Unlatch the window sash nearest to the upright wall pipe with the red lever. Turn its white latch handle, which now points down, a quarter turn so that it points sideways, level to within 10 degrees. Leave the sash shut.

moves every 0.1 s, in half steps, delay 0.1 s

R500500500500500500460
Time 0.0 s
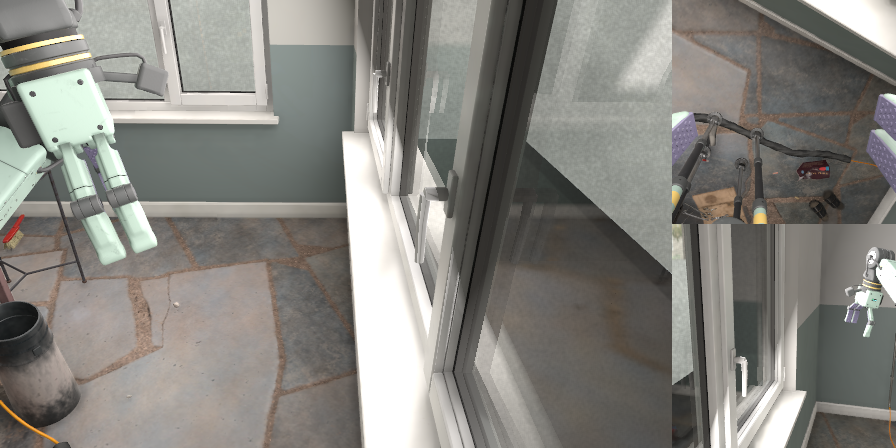C529 R452557346522597493543484411120e398550411

R509500509500502496460e490500503
R523502525503504492460e473498507
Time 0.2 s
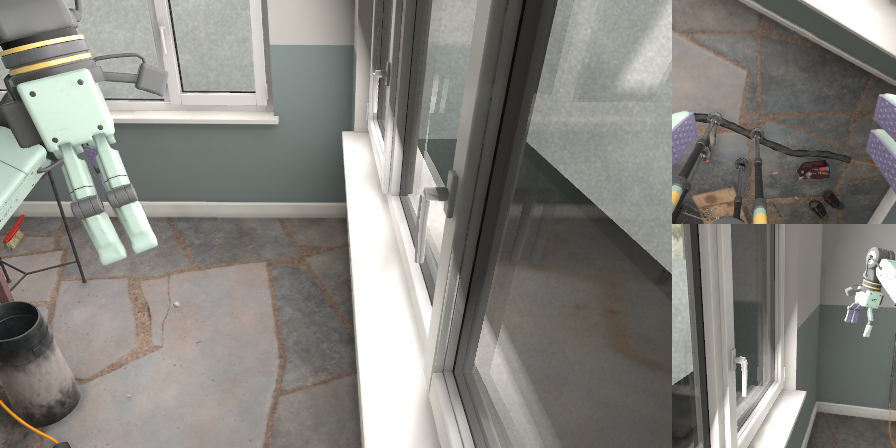C529 R453557346523597493542483411115e397550411

R543504545504508484460e464506512
R559506563504512478460e454510515
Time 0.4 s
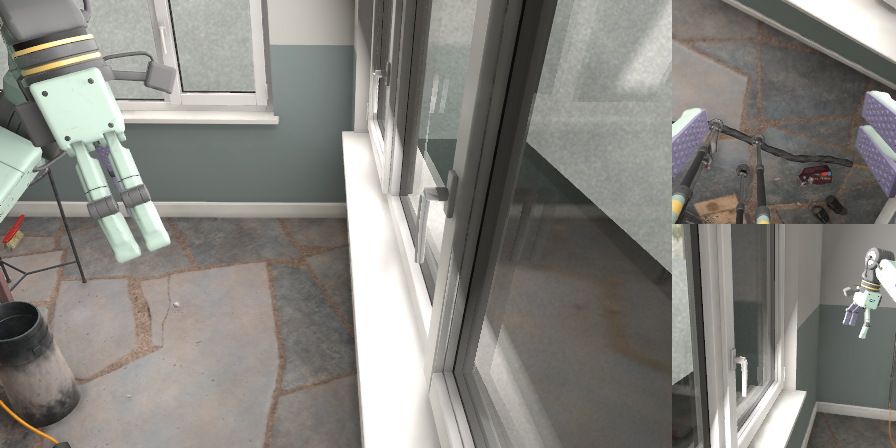C529 R455557349526596494541483410104e396550412

R570506574507512473461e465528520
R573506579509512471500e481540522
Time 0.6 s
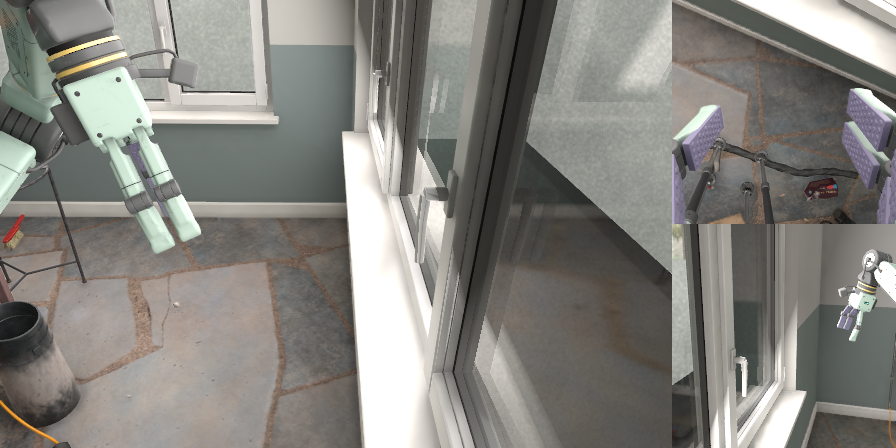C529 R464558358535593494534481408081e390552414

R576506577509514471500
R574506577509512471500
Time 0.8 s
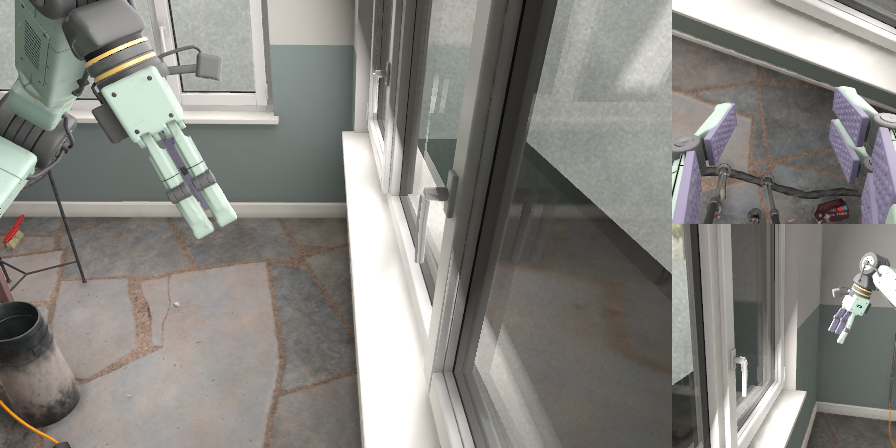C529 R471558366544590495527481406063e389557416

R574506577511512471500
R573504579513512471500
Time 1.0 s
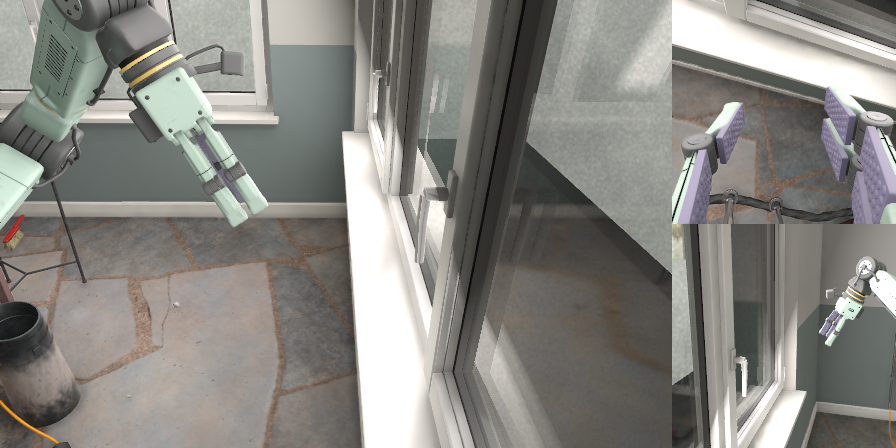C529 R479559374553585496522482404061e389562418

R574506577513510473500
R574506577513510471500
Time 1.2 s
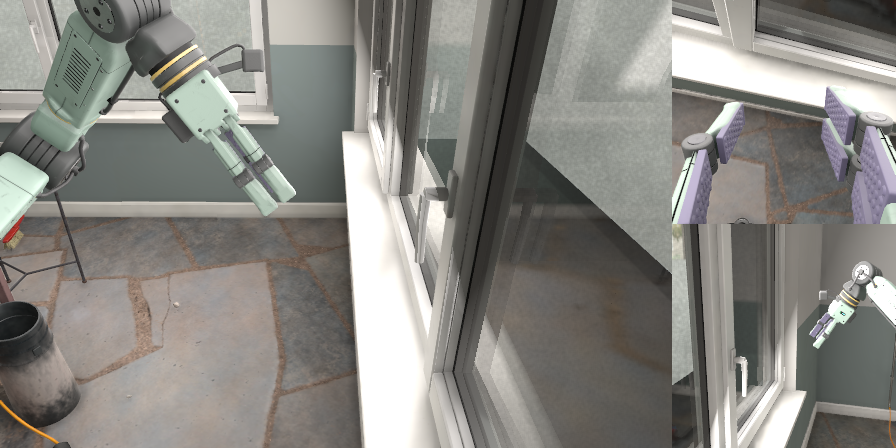C529 R486559382560580498516485402061e389567420

R574506575513510471500
R574504577513510471500
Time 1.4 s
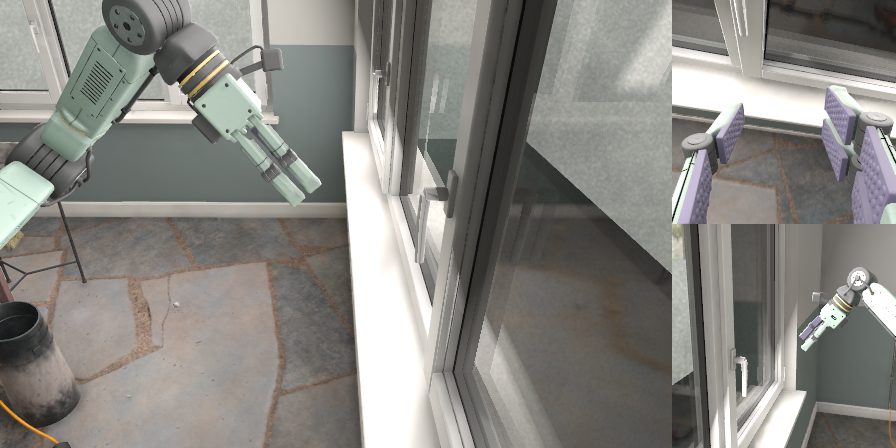C529 R493560390567574499511488401061e389572421

R575504579515508472500
R572506577515508472500
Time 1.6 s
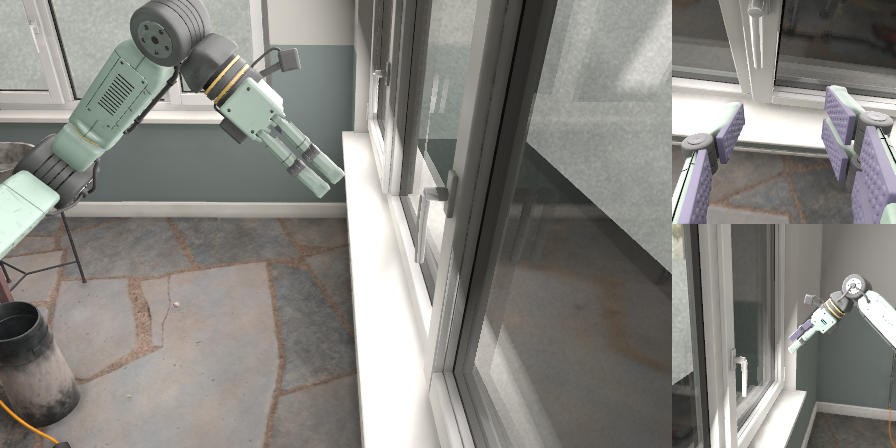C529 R499560396572569499508491401061e390575421

R565504566513506475500
R550504552510506481500
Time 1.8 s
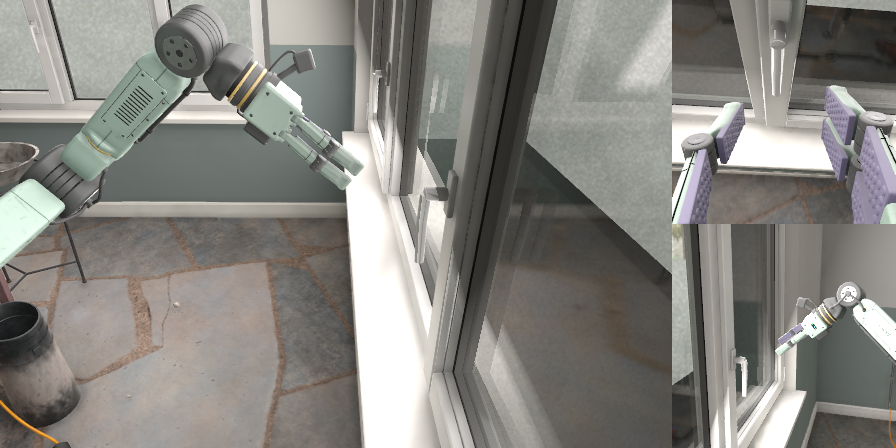C529 R508561405579561501504497400061e391581422

R533500530508504487500
R513500514
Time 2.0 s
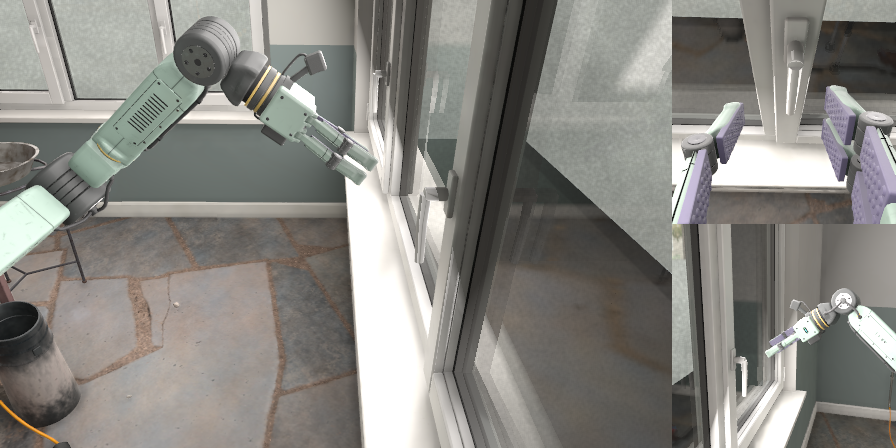C529 R511561409582557501502499400061e392583422

hold
R500500500
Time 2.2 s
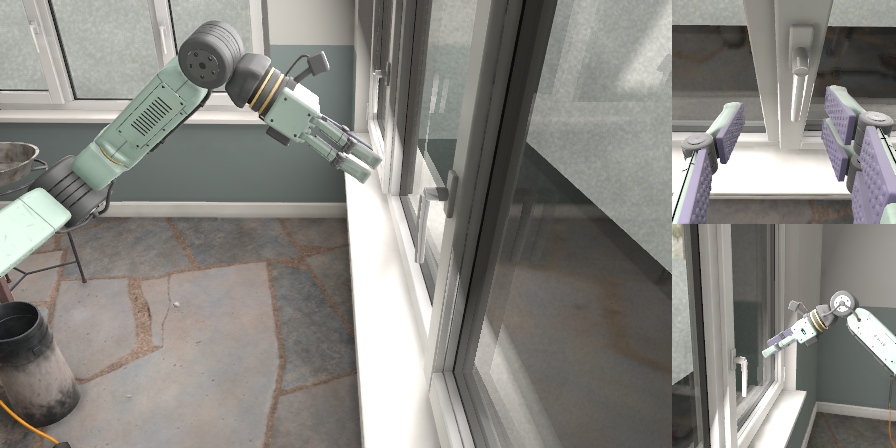C529 R512561409582557502502500400061e392584422

R500500500500498500485
R506516497
R513542489
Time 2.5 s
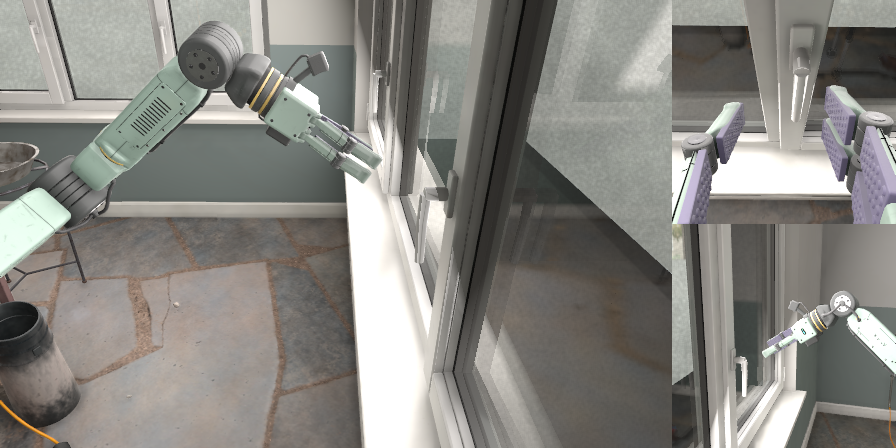C529 R512561409583556502503500400060e392584422

R526566487500502502500
R534578486
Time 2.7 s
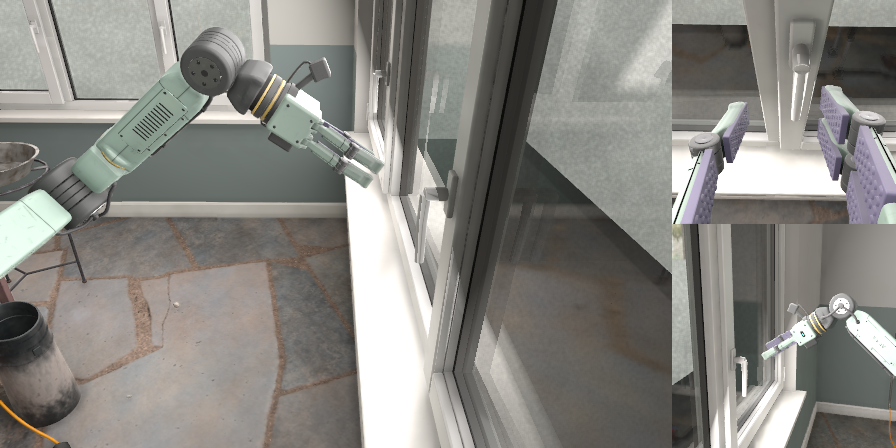C529 R514567408582557502503500400046e393588422

R540580486500500504500
R544580487
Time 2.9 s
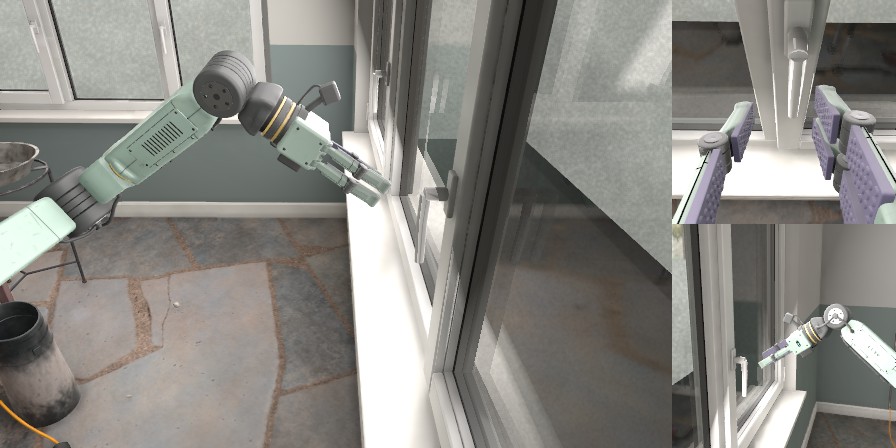C529 R516573407582557502502500400046e394590422

R551578490500500504500
R555572492
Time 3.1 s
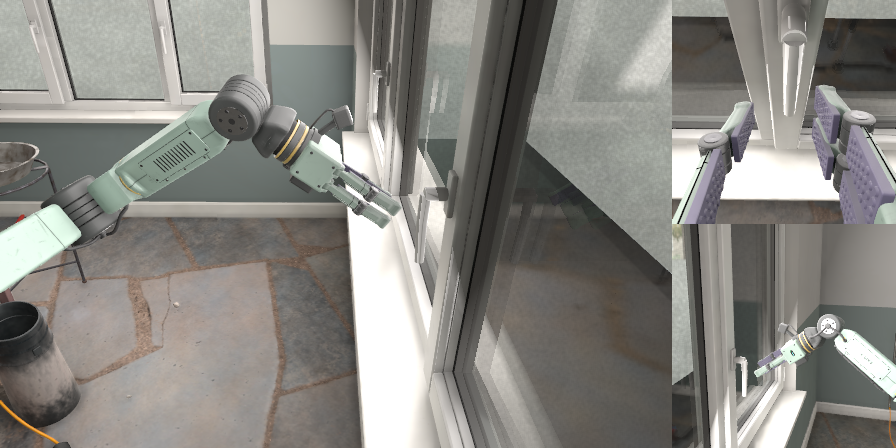C529 R521581406581558502502500400046e396593421

R553562494502502502500
R551554498502500502500
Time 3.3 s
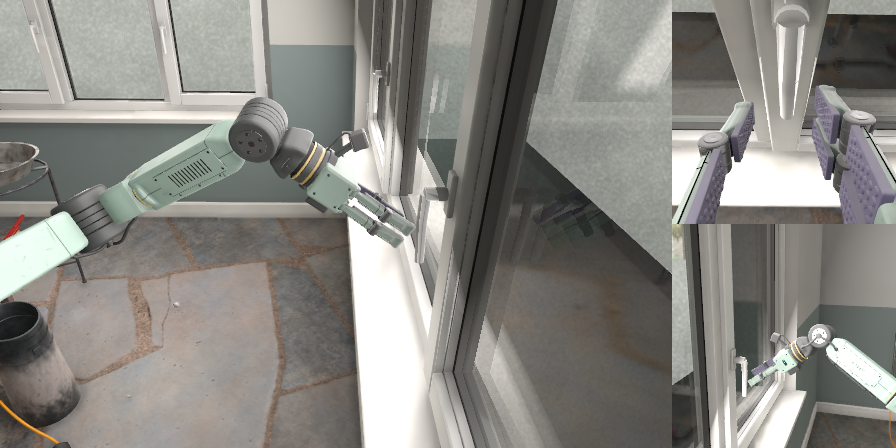C529 R528590405581559501502500400046e402597420

R540540499500500502500
R532528500
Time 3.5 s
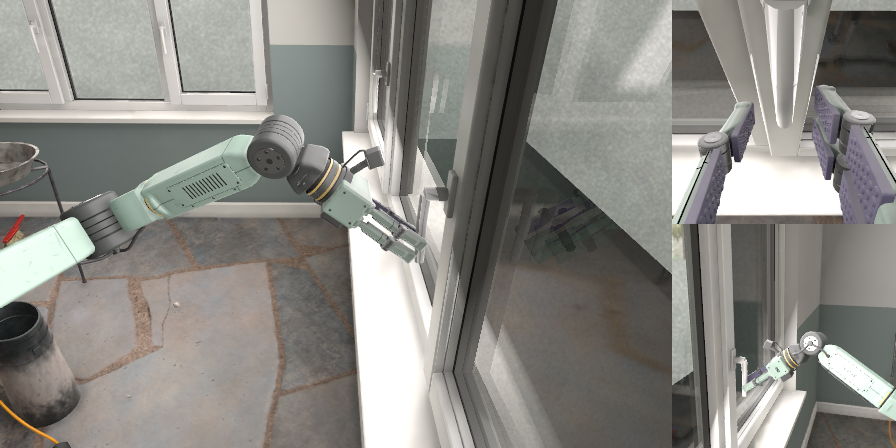C529 R532594405580560502502500400046e403598419

R518514500
hold
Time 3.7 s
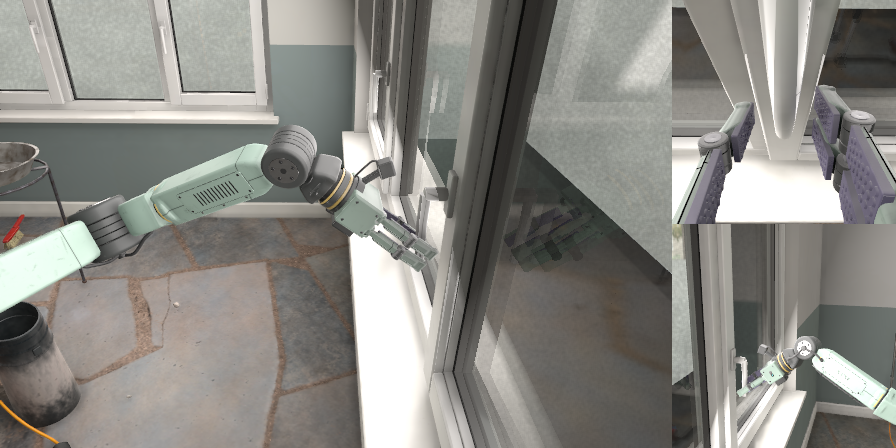C529 R535598405580560501502500400046e406599418

hold
R500498502500500500460
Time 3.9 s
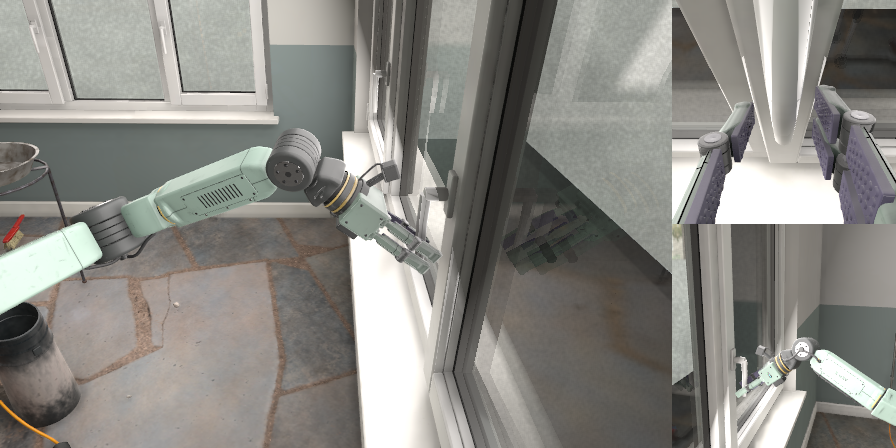C529 R536598405580560501502500400046e407599418

R500500502500500500460
R500500500500500500460
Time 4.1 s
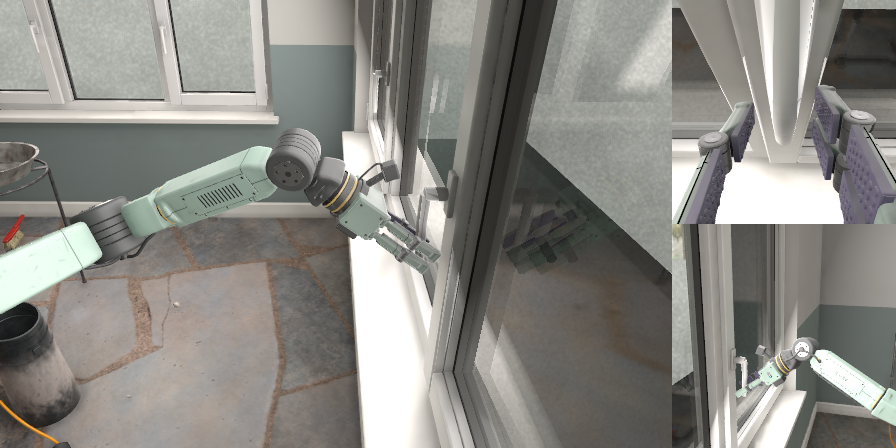C529 R536598405580560501502500400044e406599418

R498500498500500500460
hold
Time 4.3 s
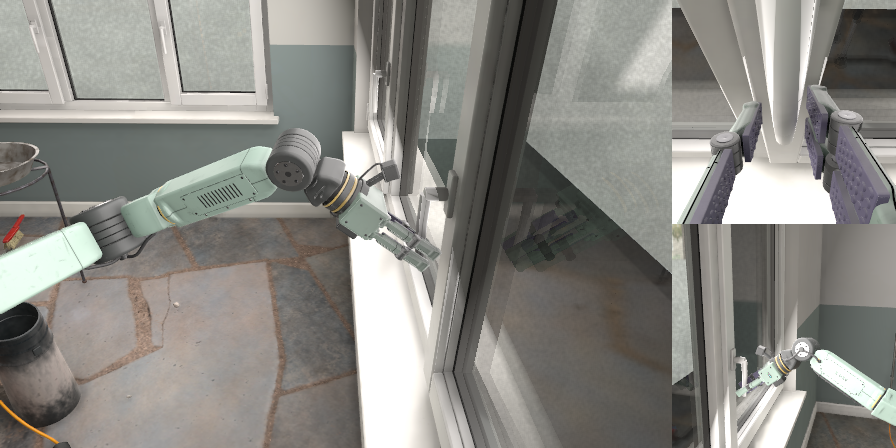C529 R536598405580560501502500400030e406599418

hold
hold
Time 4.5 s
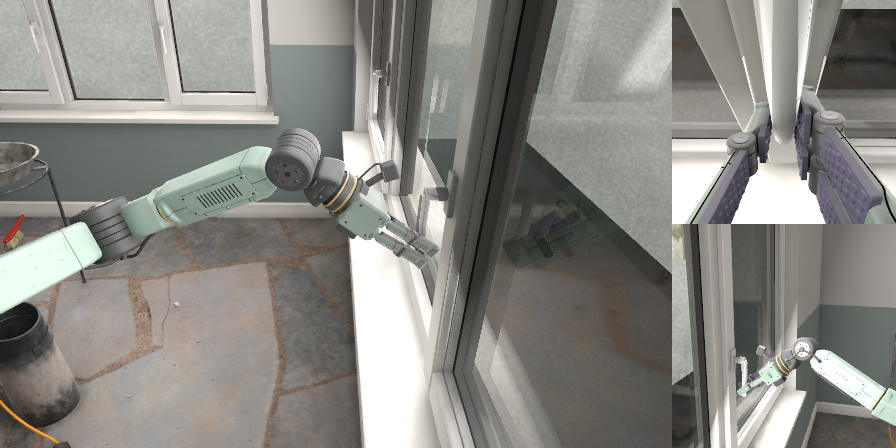C529 R536598405580560501502500400017e406599418

hold
hold
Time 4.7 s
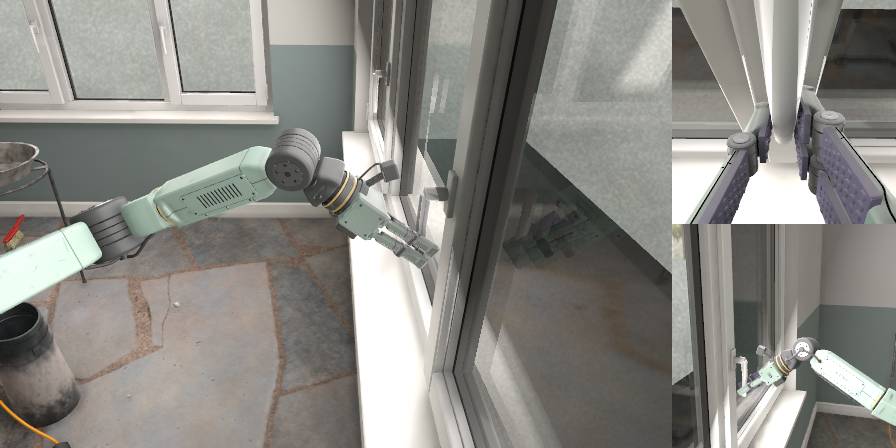C529 R536598405580560501502500400017e406599418

hold
hold
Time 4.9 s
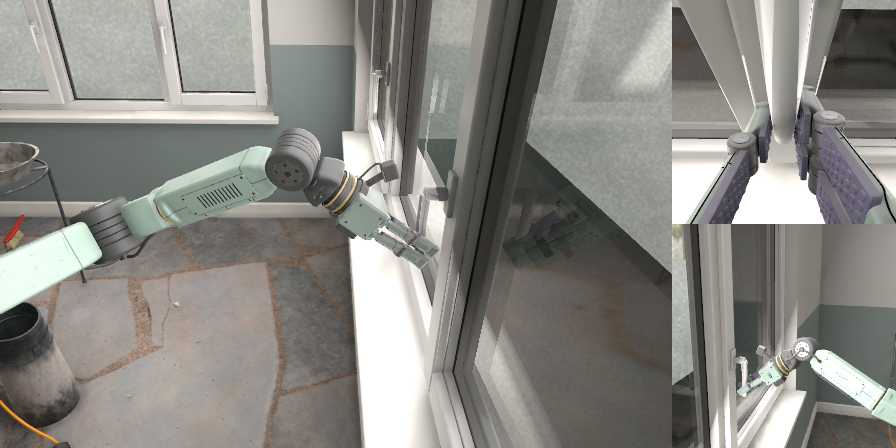C529 R536598405580560501502499400016e406599418

hold
R501498492492500501500
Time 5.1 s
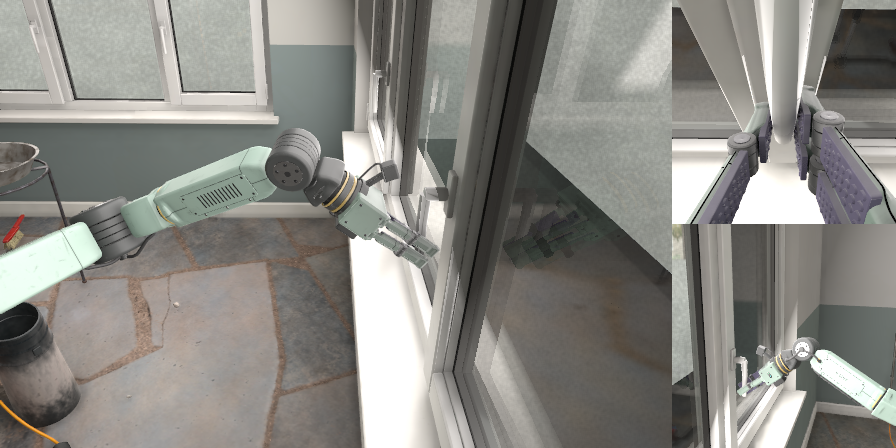C529 R536598405580560501502499400016e406599418

R502498484480500500500
R501496472466500500500
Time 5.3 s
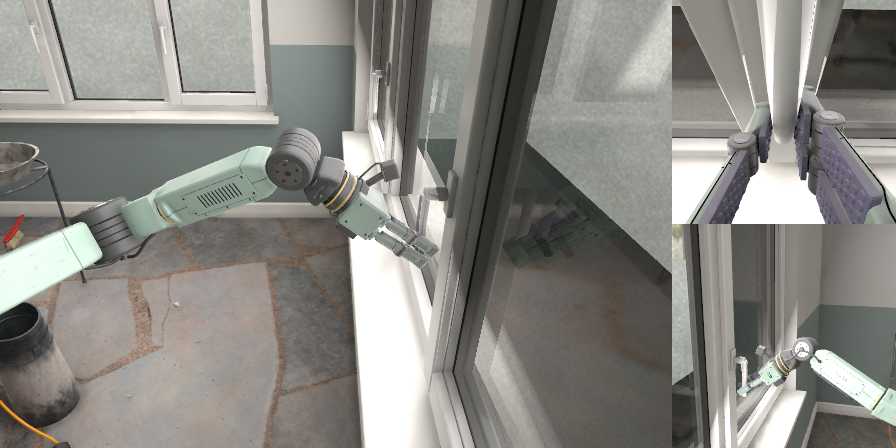C529 R536598405580560501502498400016e406599418

R501494458452502500500
R501490452446502500500
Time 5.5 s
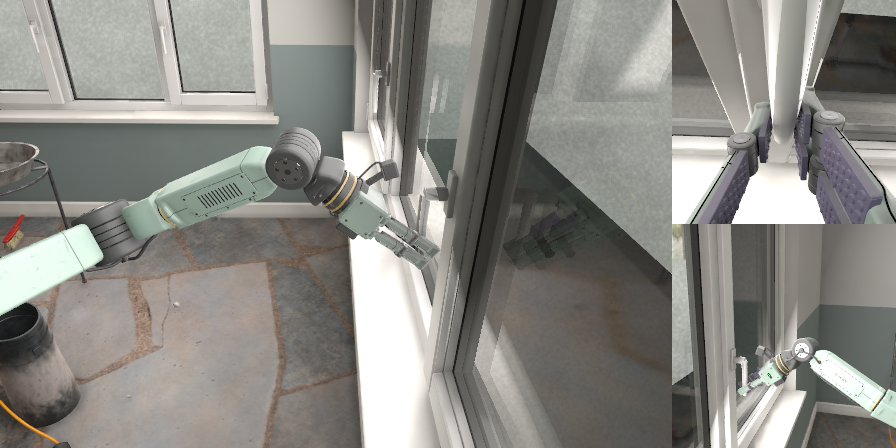C529 R536598402580560494503487401017e407602417

R501486452444502500500
R501484452444502500500
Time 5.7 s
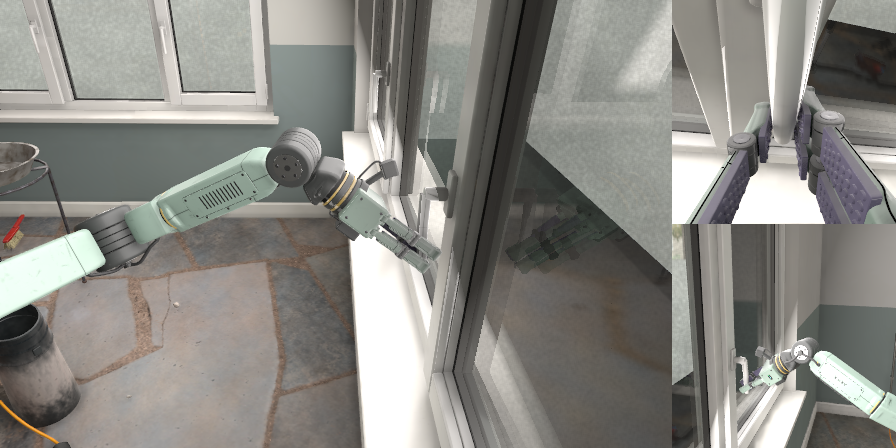C529 R536597399580558485503472404017e408604417

R501480454444502500500
R501476454444502500500
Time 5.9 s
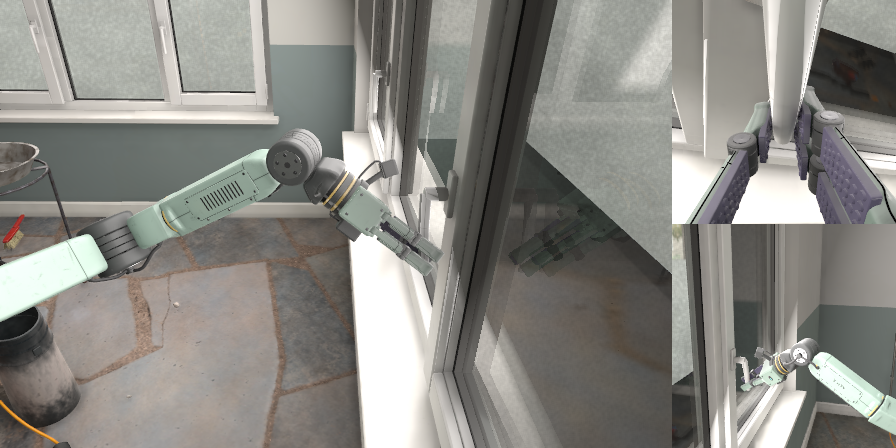C529 R536596395580555477503458409017e409607416

R503474458444502498500
R503470460444502498500
